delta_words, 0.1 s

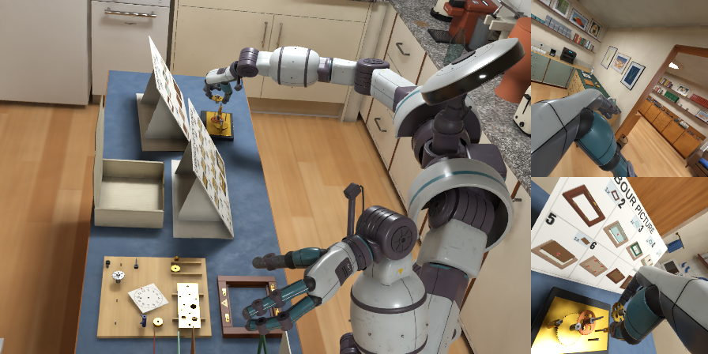R 2 1269 2253, 8 94 33, -94 -3 33, 21, tips 22 30 153, 22 87 155, 9 56 79. L 106 787 777, -90 44 3, 9 11 99, 119, tips 21 14 152, 30 -130 154, 6 -130 154. Base. Camera 1396, 9 58 81, 99 -15 0

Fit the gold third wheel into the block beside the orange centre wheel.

R down 14 tipaway 1 close 15t500507499i501493499m500499501 L right 1 near 1
